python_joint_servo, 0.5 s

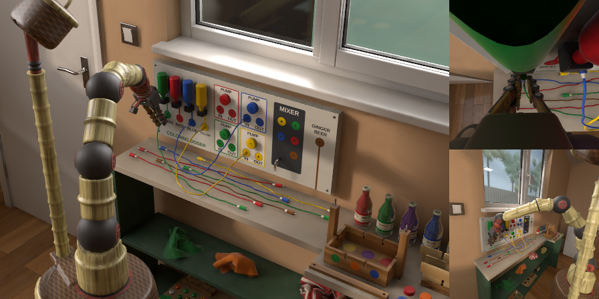R joints -52 12 25 76 -21 43 42, 534 539 149, 45 19 -87, 38 -93 0, 13. Torso joints 16. Base. Camera -513 -1530 1346, 47 73 -50, 84 -54 0
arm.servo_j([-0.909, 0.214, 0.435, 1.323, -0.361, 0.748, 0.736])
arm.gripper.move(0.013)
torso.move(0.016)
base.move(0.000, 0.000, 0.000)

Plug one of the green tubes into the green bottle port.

arm.servo_j([-0.915, 0.194, 0.442, 1.330, -0.407, 0.725, 0.772])
arm.gripper.move(0.011)
